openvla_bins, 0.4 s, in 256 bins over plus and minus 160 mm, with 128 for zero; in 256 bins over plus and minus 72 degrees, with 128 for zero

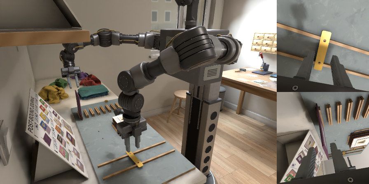R -398 -38 1103, 30 93 -23, 88 -18 44, 31. L -23 226 731, 2 93 37, 84 -22 50, 34. Base. Camera 1371, -1 -93 -36

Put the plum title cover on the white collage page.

131 137 125 128 127 128 55 130 139 129 128 128 129 78 128 128 128
